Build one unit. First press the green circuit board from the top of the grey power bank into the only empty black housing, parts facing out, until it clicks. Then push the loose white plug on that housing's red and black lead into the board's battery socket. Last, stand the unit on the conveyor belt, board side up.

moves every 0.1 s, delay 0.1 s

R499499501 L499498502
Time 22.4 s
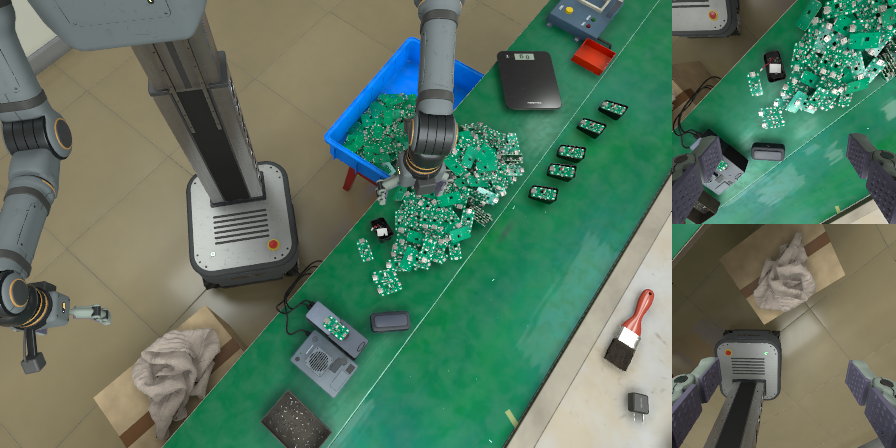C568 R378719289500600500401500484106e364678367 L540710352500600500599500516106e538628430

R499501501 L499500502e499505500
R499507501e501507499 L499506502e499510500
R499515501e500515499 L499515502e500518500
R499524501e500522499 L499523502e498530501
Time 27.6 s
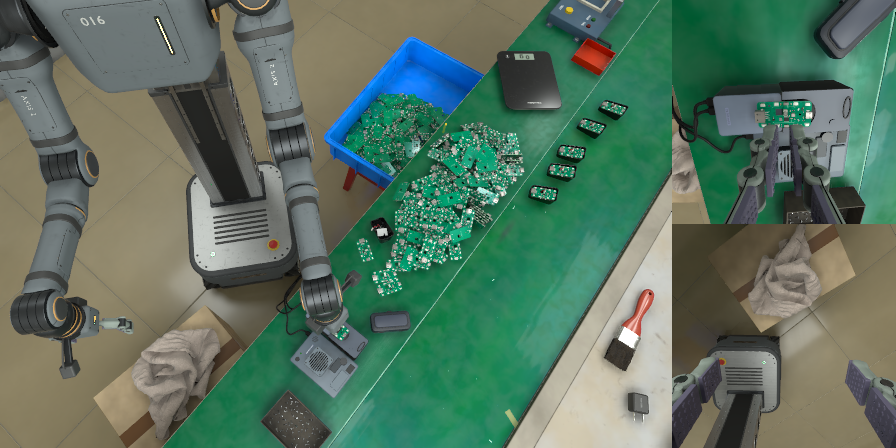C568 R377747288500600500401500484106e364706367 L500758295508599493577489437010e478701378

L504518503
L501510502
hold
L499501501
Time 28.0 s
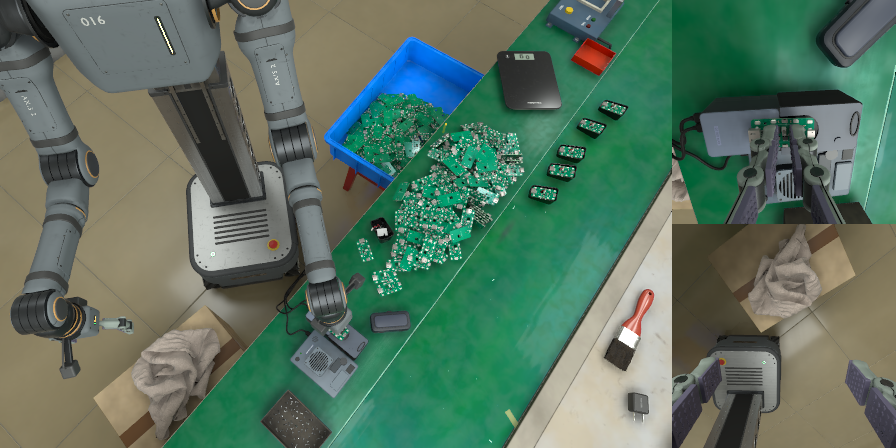C568 R377747288500600500401500484106e364706367 L502764295508599493577489437010e479701379

hold
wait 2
L499501501500500500495
L499502501500500500495
L499502501500500500495
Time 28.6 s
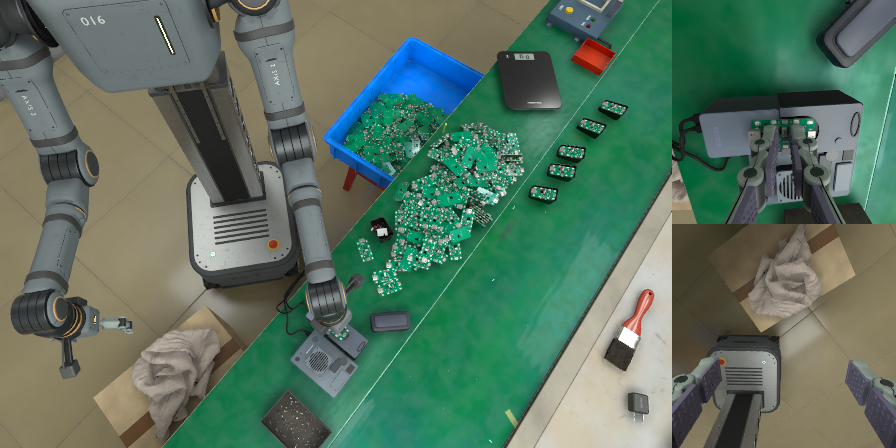C568 R377747289500600500401500484106e364706367 L502765295508599493577489437009e479701379

L500502501500500500494
hold
hold
hold
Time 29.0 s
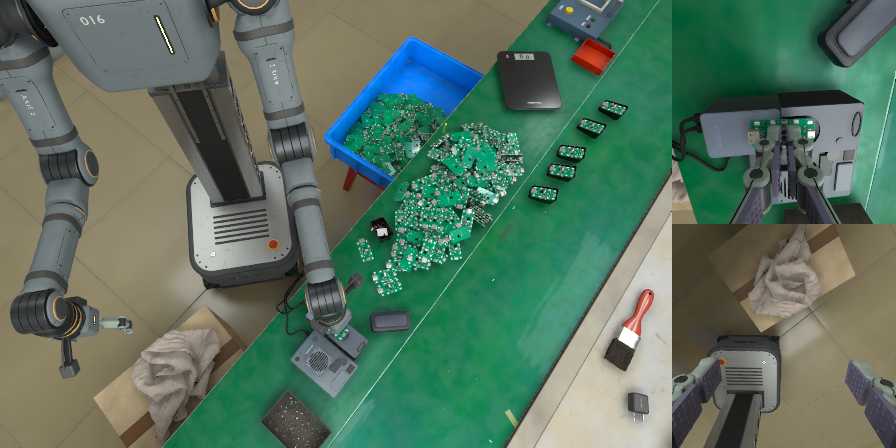C568 R377747289500600500401500484106e364706367 L501765295509599493577489437003e479701379

hold
L500492501
L501482502
L504471510499502500500
L508469522498504499500
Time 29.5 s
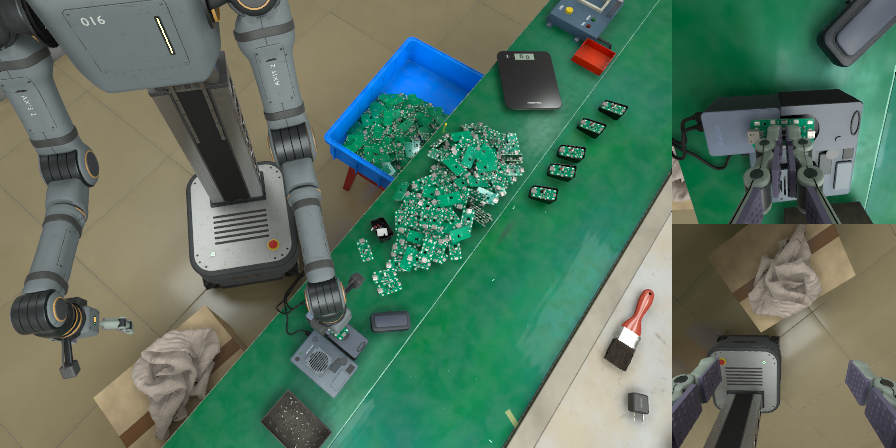C568 R377747288500600500401500484106e364706367 L501763295508599493577489437003e479701379

L515479539498508498500
L521492554497511498500
L525502563497513498500
L526507567496514497500
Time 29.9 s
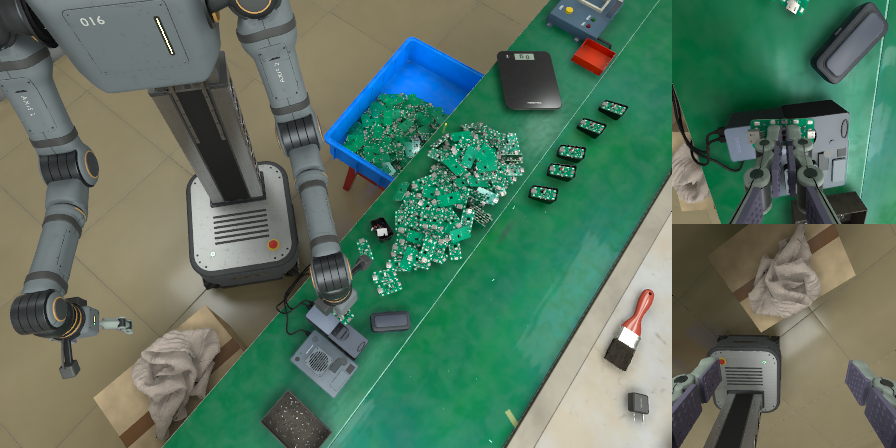C568 R377747288500600500401500484106e364706367 L505756305510599490572486432003e483706391

R500499501 L527508568496515497500
L526508568497515497500
L526508568497515497500
L525508567497515497500
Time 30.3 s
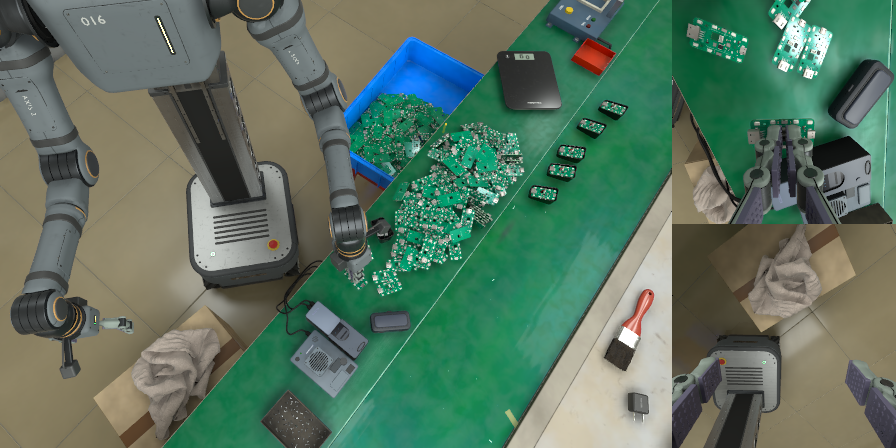C568 R378747289500600500401500484106e364706367 L515758327511598483559480422003e497708417

L524508565497515497500
L521507560497514498500
L516505550497511499500
L511503538498508500500
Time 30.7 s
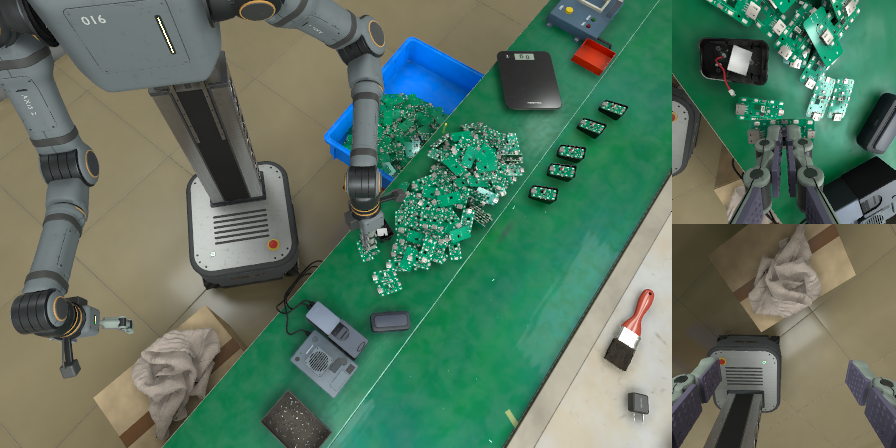C568 R378747289500600500401500484106e364706367 L523761348512597477545474414003e518689441

L505501523499505500500
L502500511
hold
hold
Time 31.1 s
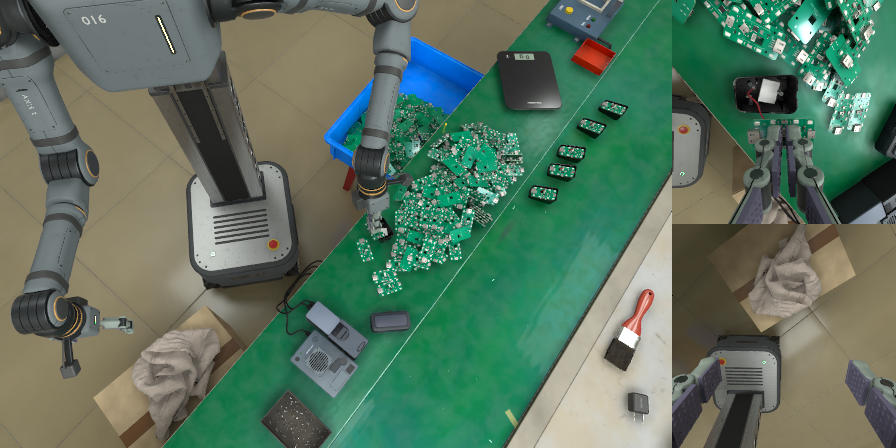C568 R378747289500600500401500484106e364706367 L526763357510596474539472412003e529670444

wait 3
L499498501
L498498501
hold
hold
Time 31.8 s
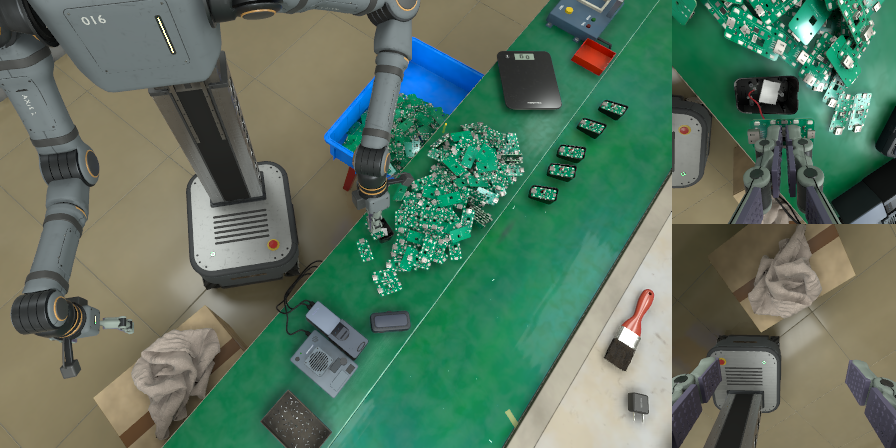C568 R378747289500600500401500484106e364706367 L526763358510596475538473412003e530670444

hold
L508503506500501500500
L515507511
L519513511
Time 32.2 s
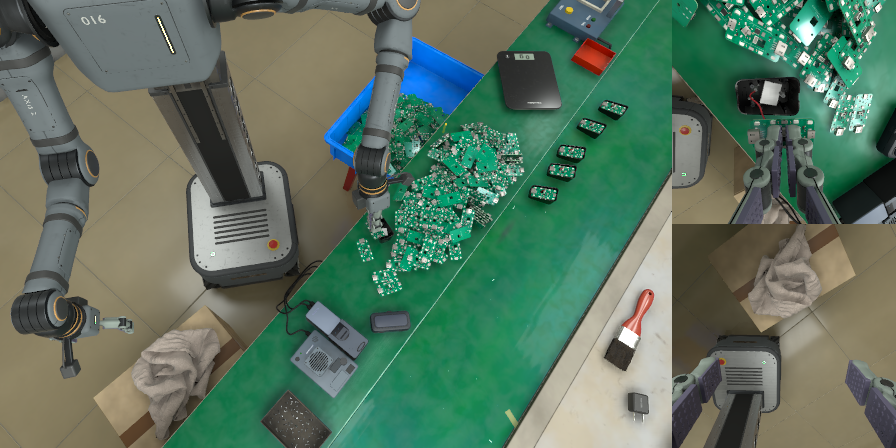C568 R378747289500600500401500484106e364706367 L527763358510596475538473412003e530670444

L516515508500501500500
L509512504
hold
hold
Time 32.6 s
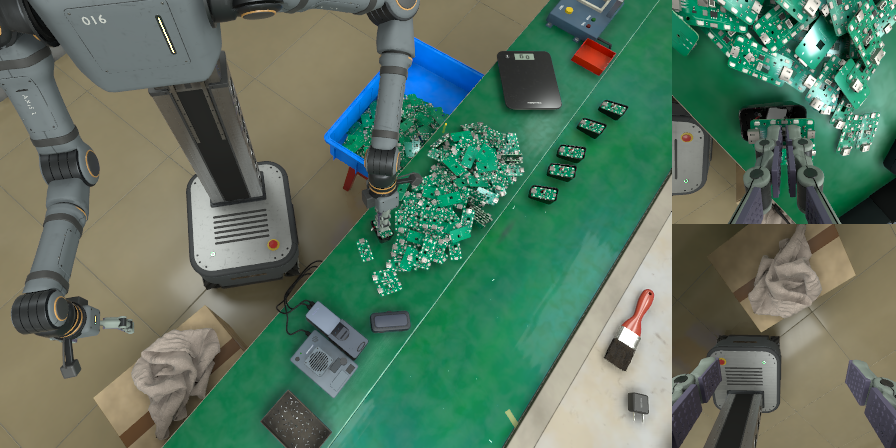C568 R378747289500600500401500484106e364706367 L532768361510596475537473411003e529670444

hold
hold
L500502502
L499506503
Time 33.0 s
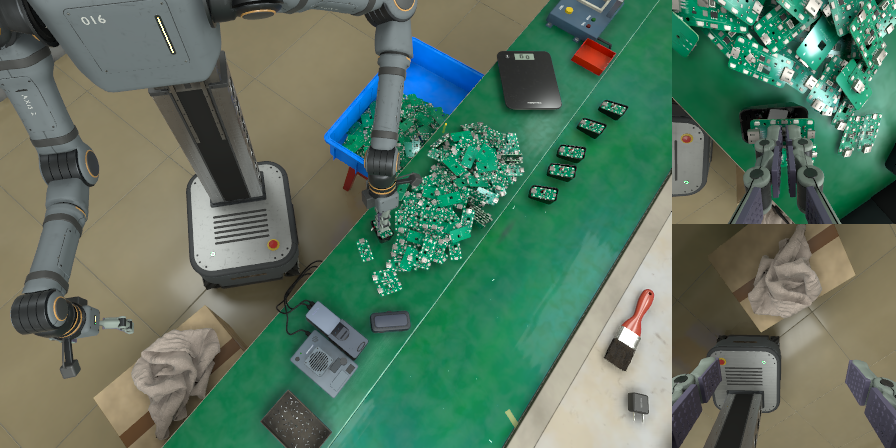C568 R378747289500600500401500484106e364706367 L532768361510596475537473411003e529671445

L498508505
L498507506
L498504505
hold
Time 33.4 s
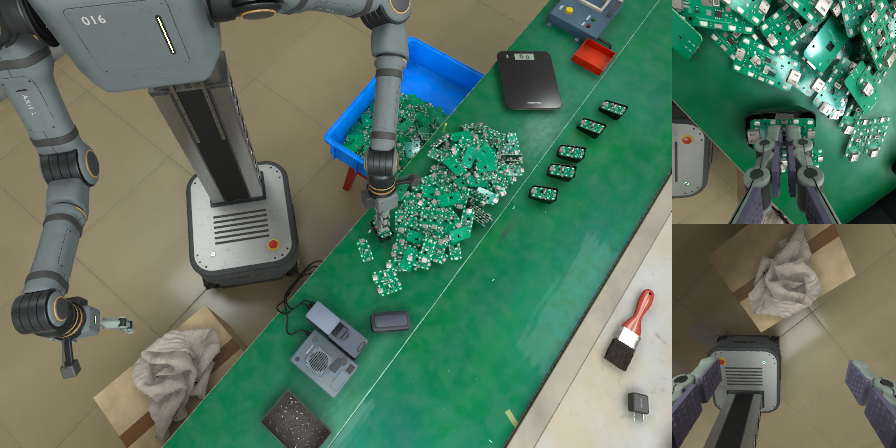C568 R378747289500600500401500484106e364706367 L532771362510596475537473411003e527674446

hold
hold
hold
L499502500
